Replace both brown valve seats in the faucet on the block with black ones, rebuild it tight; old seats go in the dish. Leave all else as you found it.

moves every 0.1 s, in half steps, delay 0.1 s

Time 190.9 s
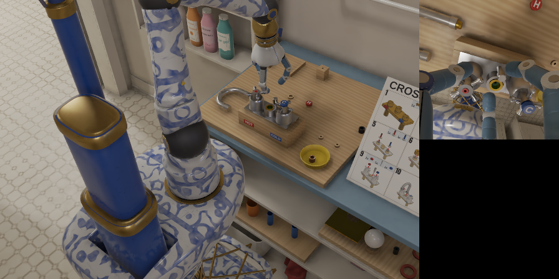C545 R525727530504600504563500422044t500470646i526515646m474515646e461625491

R600568532494456503500
R595570528496460504500
R583572527497466503500
R565566521500474500500
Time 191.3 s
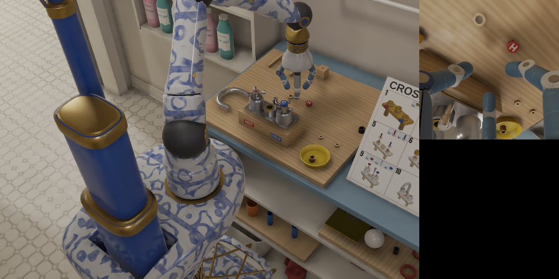C545 R545743537499600499583500445044t500470646i526515646m474515646e479640511

R543550513501484499500
R527530507501492499500
R511512503
hold
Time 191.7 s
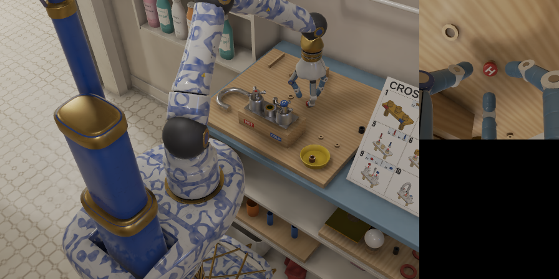C545 R551750539499600499588501452044t500470646i526515646m474515646e486646515

hold
hold
R500510500t500503500i497498500m503498500
R500518500500500497500t500504500i496498500m504498500
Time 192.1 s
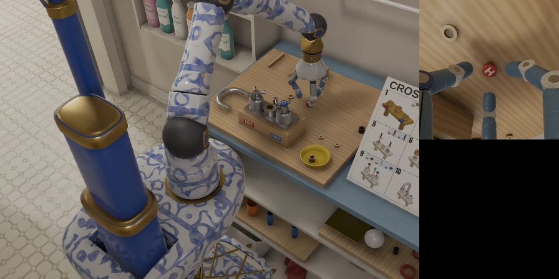C545 R551751539499600500588500452043t500470646i526515646m475515646e486646515

R501520501i496498500m504498500
R500518500t500504500i496498500m504498500
R500514500t500504500i496498500m504498500
R500508500t500504500i496498500m504498500
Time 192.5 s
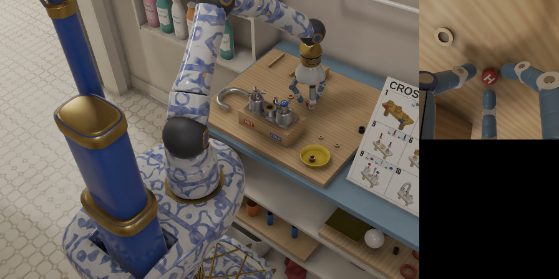C545 R551755539501600500588499452032t500476646i521512646m480512646e487648516

Rt500504500i496498500m504497500
Rt500504500i496498500m504497500
Rt500504500i496498500m504497500
Rt500504500i496497500m504498500
